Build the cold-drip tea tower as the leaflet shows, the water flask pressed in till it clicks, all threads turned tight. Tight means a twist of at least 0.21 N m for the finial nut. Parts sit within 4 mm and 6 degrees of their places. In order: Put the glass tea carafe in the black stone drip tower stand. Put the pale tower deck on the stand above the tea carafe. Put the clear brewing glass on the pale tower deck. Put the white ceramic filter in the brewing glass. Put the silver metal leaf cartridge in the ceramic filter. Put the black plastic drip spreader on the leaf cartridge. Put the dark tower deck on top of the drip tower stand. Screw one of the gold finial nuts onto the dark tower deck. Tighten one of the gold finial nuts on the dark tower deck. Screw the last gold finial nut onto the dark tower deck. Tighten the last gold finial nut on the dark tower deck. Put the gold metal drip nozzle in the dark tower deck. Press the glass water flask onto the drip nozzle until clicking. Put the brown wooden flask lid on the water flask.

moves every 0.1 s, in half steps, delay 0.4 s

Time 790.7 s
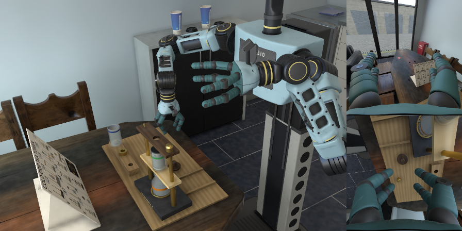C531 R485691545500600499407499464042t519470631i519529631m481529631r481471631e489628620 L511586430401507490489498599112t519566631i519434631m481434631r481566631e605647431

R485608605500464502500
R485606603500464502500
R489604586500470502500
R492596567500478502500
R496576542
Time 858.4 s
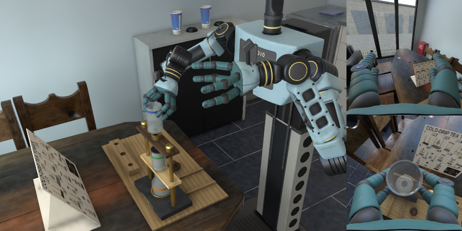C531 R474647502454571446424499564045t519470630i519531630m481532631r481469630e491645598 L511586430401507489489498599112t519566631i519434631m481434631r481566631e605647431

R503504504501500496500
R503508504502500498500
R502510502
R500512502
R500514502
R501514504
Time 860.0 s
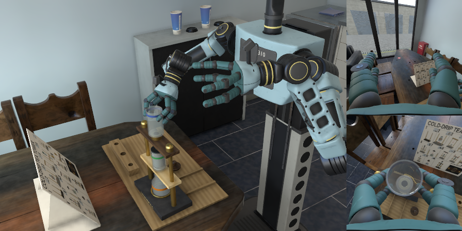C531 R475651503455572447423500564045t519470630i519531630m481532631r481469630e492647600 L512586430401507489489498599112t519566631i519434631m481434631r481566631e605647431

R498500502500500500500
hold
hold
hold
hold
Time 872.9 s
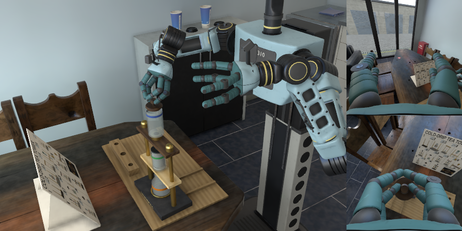C531 R472630499459577451423500564000t519493627i519504626m481516630r481485630e483623593 L511586430401507489489498599112t519566631i519434631m481434631r481566631e605647431

R501508504t500506498i500492496m500484494r500516494
R500510502t500512494i500483491m500477489r500523489
R500512502m500478490
R500512502t500506497i500490495
R502512502t500499501i500500501m500487495r500513495
R502510502t500493503i500510504m500497499r500503499
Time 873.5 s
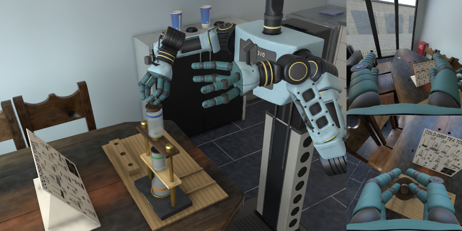C531 R472631499459577451423500564006t519488630i519510628m481516630r481484630e483623593 L511586430401507489489498599112t519566631i519434631m481434631r481566631e605647431

Rt500493503i500511504m500498499r500502499
Rt500497501i500505502m500494498r500506498
Rt500506498i500492497m500484494r500516494
R501500504t500512495i500483492m500478490r500522490
Rm500478490
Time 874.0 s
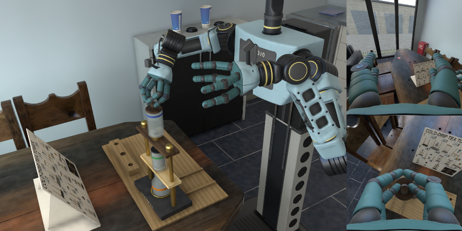C531 R472634499459577451423500564000t519490628i519506627m481516630r481484630e484625594 L511586430401507489489498599112t519566631i519434631m481434631r481566631e605647431

Ri500490495
Rt500503499i500494497m500482492r500518492
Rt500493502i500506502m500493497r500507497
Rt500483503i500519504m500506500r500493500
Rt500480503i500524505m500511501r500488501
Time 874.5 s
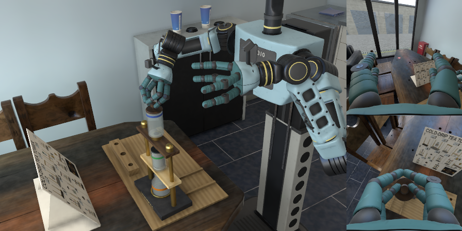C531 R472634499459577451423500564000t519493627i519504626m481516630r481485630e484625594 L511586430401507489489498599112t519566631i519434631m481434631r481566631e605647431

Rt500486502i500519504m500512501r500487501
Rr500492501
Rm500504500r500497500
Ri500501500m500501500
hold
hold
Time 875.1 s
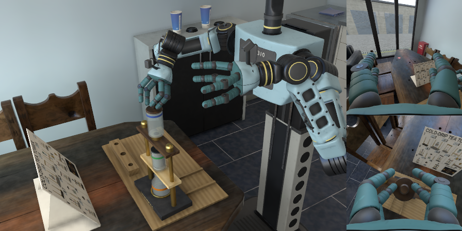C531 R471634499459577451423500564036t519473631i519525631m481525631r481474631e484625594 L511586430401507489489498599112t519566631i519434631m481434631r481566631e605647431

R502486502t500488500i500512500m500512500r500488500
R503472505t500479500i500521500m500520500r500479500
R513462516m500519500
R525460532
R549468557e499486533
R566478580e501490555
R574488591
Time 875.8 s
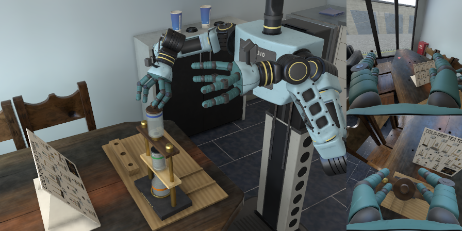C531 R472632499459577451423500564065t519458631i519540632m481540631r481460631e484624593 L511586430401507489489498599112t519566631i519434631m481434631r481566631e605647431

R571494587
R555496566
R536498544
R519500523
hold
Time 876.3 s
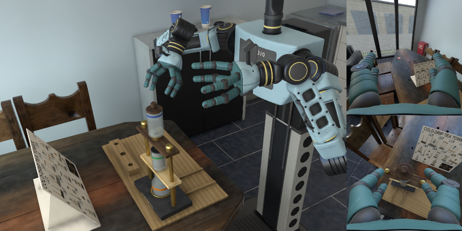C531 R482627511459576451423500564080t519452631i519548631m481548631r481452631e483622600 L511586430401507490489498599112t519566631i519434631m481434631r481566631e605647431

hold
hold
hold
hold
hold
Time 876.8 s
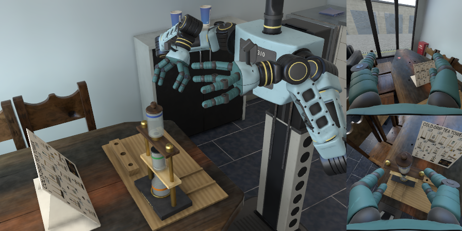C531 R487626518459577451423500564080t519452631i519548631m481548631r481452631e484622606 L511586430401507490489498599112t519566631i519434631m481434631r481566631e605647431

hold
hold
hold
hold
hold
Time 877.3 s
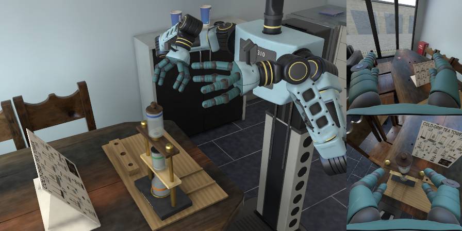C531 R487626518459577451423500564080t519452631i519548631m481548631r481452631e484622606 L511586430401507489489498599112t519566631i519434631m481434631r481566631e605647431

hold
hold
hold
hold
hold
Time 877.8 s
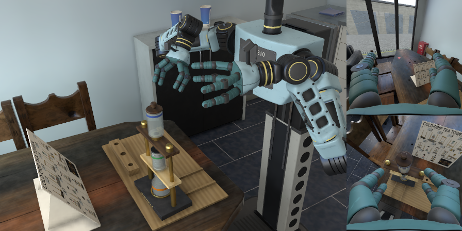C531 R487626518459577451423500564080t519452631i519548631m481548631r481452631e484622606 L511586430401507489489498599112t519566631i519434631m481434631r481566631e605647431

done
